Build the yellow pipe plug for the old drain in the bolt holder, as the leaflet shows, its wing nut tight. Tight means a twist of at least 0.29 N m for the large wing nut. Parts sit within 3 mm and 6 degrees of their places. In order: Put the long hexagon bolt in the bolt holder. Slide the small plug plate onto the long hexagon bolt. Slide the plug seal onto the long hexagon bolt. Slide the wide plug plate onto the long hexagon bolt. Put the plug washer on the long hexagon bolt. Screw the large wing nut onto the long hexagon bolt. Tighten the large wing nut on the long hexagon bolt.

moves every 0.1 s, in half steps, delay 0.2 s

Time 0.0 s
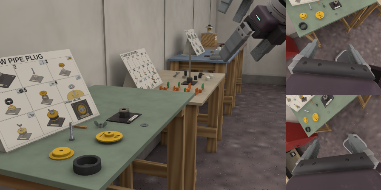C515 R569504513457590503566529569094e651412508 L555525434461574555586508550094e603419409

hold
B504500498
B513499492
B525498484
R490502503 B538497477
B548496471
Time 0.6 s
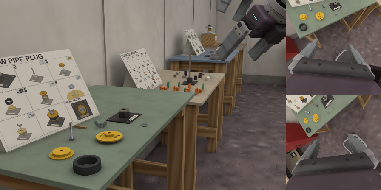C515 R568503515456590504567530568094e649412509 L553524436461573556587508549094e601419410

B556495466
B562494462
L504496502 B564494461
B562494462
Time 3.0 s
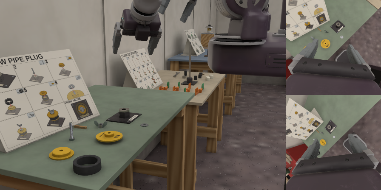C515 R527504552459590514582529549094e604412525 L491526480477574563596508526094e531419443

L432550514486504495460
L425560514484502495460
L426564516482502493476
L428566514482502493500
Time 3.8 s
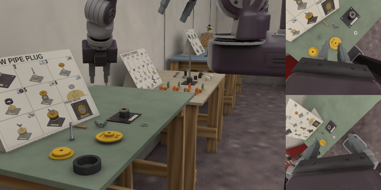C515 R527504552459590514582529549094e604412525 L461552486488588546598503519030e499440454

L431574512484502495500
L436572511484502495500
L447570510485500496500
L459564509489500498500
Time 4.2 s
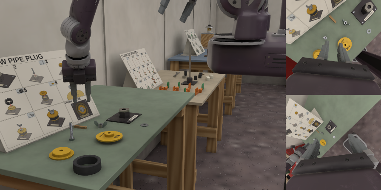C515 R526504552459590514582529549094e604412525 L448566488493593536598500517030e489452458

L475550504
L491532502498500501500
L499514498
hold
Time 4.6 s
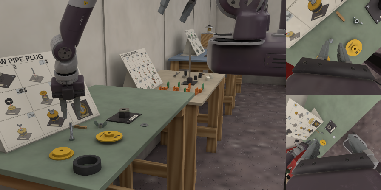C515 R526504552459590514582529549094e605412525 L440578489496595530599499517030e483467462

hold
hold
hold
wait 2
L503496500
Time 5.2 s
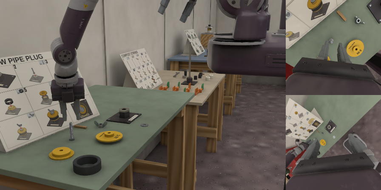C515 R526504552459590514582529549094e604412525 L440579489495595530599500517030e482468462

hold
L503496500
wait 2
L499506498
L494514499
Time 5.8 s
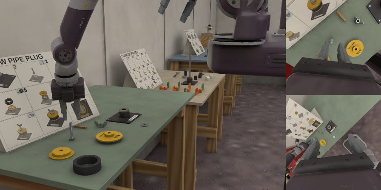C515 R527504552459590514582529549094e604412525 L440579489495595530599500517030e482468462

L494528499
L496536501498500501500
L500534500
L500522500
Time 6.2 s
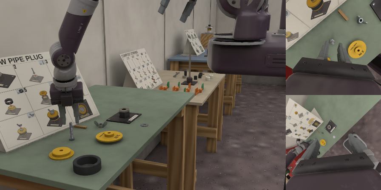C515 R527504552459590514582529549094e604412525 L439585489495595530599500517030e481474462

L502512499
L502504499
hold
hold
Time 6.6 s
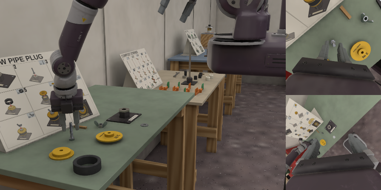C515 R527504552459590514582529549094e605412525 L438588489495595529599500517030e480477463

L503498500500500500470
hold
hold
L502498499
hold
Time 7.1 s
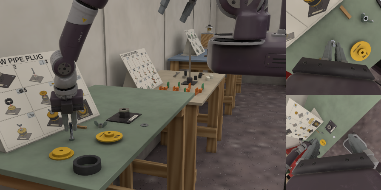C515 R527504552459590514582529549094e604412525 L438588490495595529599500517009e480477463

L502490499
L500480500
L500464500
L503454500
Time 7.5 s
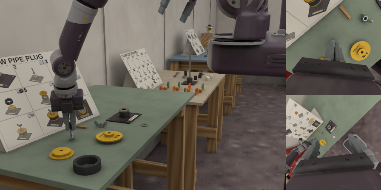C515 R526504552459590514582529549094e604412525 L438587489495595529599500517009e480475463

L503458500
L503472500
L503486500
hold
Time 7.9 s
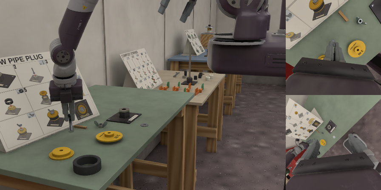C515 R527504552459590514582529549094e604412525 L438579489495595529599500517008e482470462

hold
L502498499
L503496500
L508492507
L516488518501498502500
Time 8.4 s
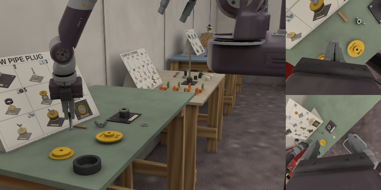C515 R526504552459590514582529549094e604412525 L438578489495595529599500517008e482468462

L529482535
L543474553500498500500
L555468566500498500500
L561466574502496499500
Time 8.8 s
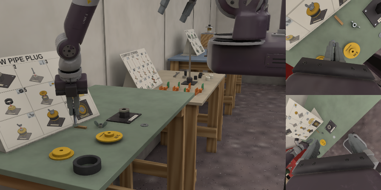C515 R526504552459590514582529549094e604412525 L442576495494595530598501518008e484465465

L565470579502496499500
L565476579
L565480579500498500500
L563486580500496500500
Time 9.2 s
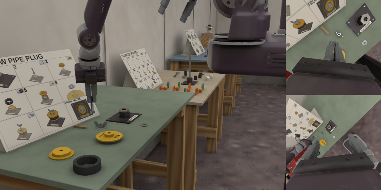C515 R527504552459590514582529549094e604412525 L455570511493595530598501521008e491458475

L563490580
L564496582500496500500
L563502580
L561510574501498502500
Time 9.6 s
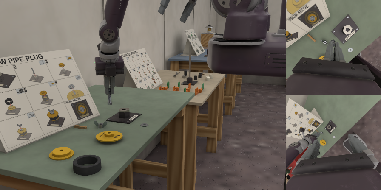C515 R527504552459590514582529549094e604412525 L470567531491595530597501524008e503454489

L544524555501498502500
L525536533
L511536514
L504528502
